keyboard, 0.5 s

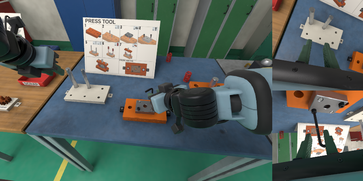R 71 336 310, -29 61 74, -90 8 -42, 28. L -275 250 332, -2 83 55, 100 0 3, 28. Base. Head 7 46. Camera 457, 0 72 70, 100 0 0

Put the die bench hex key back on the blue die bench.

R> a2 f2 w6 x28
